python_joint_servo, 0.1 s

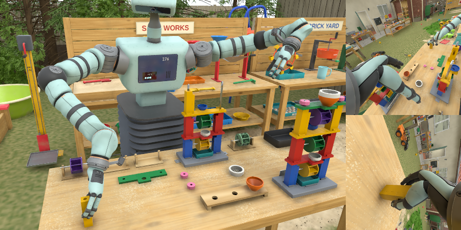R joints 80 63 -97 86 56 -67 84, 608 -379 56, -4 -45 -89, 100 -7 -1, 46, tips 13 10 104, 18 68 105, 3 68 105. L joints 68 98 -42 93 163 -85 16, 476 333 381, -27 -42 -87, -84 54 0, 81, tips 13 10 103, 18 -89 104, 3 -90 105. Torso joints 198. Base. Camera 1275 -373 594, -87 34 -37, 36 93 1
right.servo_j([1.399, 1.104, -1.685, 1.506, 0.971, -1.177, 1.466])
right.gripper.move(0.046)
right.move_thumb(0.013, 0.010, 0.104)
right.move_index(0.018, 0.068, 0.105)
right.move_middle(0.003, 0.068, 0.105)
left.servo_j([1.183, 1.706, -0.735, 1.615, 2.840, -1.488, 0.286])
left.gripper.move(0.081)
left.move_thumb(0.013, 0.010, 0.103)
left.move_index(0.018, -0.089, 0.104)
left.move_middle(0.003, -0.090, 0.105)
torso.move(0.198)
base.move(0.000, 0.000, 0.000)

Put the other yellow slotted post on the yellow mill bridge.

right.servo_j([1.373, 1.083, -1.684, 1.475, 0.940, -1.155, 1.473])
right.move_thumb(0.013, 0.009, 0.104)
left.servo_j([1.183, 1.707, -0.735, 1.615, 2.841, -1.488, 0.284])
